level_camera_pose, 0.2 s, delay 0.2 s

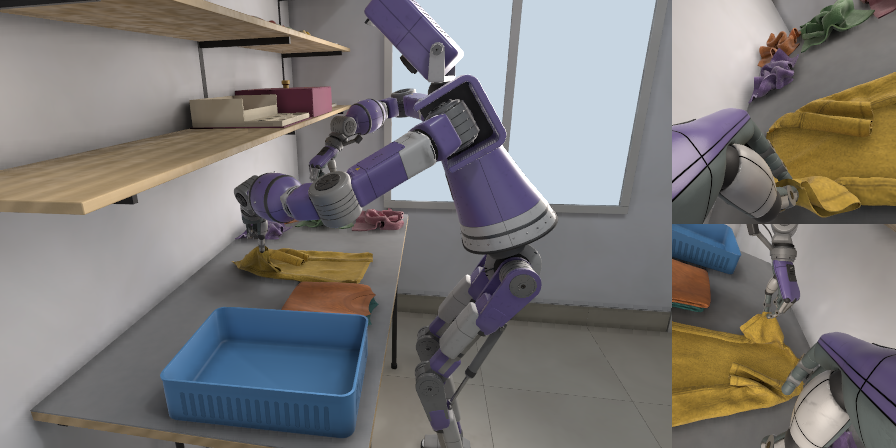R -52 349 1430, 0 100 -1, -78 -1 -63, 30, tips 15 16 124, 15 78 125, 7 43 74, -10 40 66. L -234 462 1180, 0 100 1, 23 1 -97, 0, tips 16 -40 122, 17 -54 124, 6 -45 63, -10 -43 56. Base. Camera 569, -1 32 95, 100 3 0
R487587608500600499422499437030t500500500i500500500m500500500r500500500 L442615545500600501523501403000t500500500i500500500m500500500r500500500 B500500500

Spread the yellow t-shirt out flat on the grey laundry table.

R475598588500600499428500431023t500505500i500495500 L439617540499600504526504404000t501489496i502512495
